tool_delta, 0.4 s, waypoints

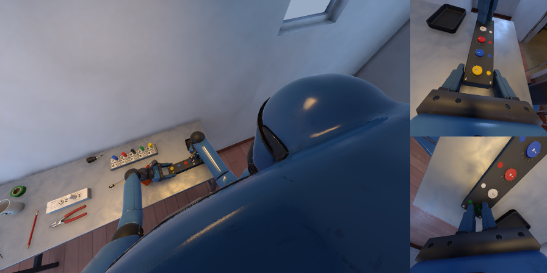R -38 836 373, 0 100 0, -95 0 30, 19. L -205 860 296, 75 57 34, 41 1 -91, 64. Base. Camera 1688, 0 85 53, 100 0 0

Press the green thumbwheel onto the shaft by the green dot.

R500499502500500508481 L499500501499499499489 B500500500
